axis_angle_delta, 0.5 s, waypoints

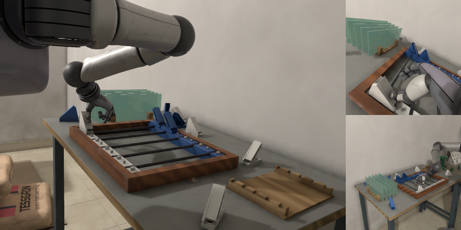R 407 121 876, 15 43 -89, 93 -37 -2, 40, tips 12 13 105, 20 65 105, 5 65 105, -8 34 55. Base. Camera -237 -578 1113, 82 53 -22, 55 -83 7

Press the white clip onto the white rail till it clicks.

position: -0.2 -0.3 1.0; rotation: -0.72 -0.38 -0.58 1.9; gripper: 4.1; thumb: 0.2 -0.1 0.0; index: 0.0 0.0 0.0; middle: 0.0 0.0 0.0; ring: 0.0 0.0 0.0
base: 0.0 0.0 0.0
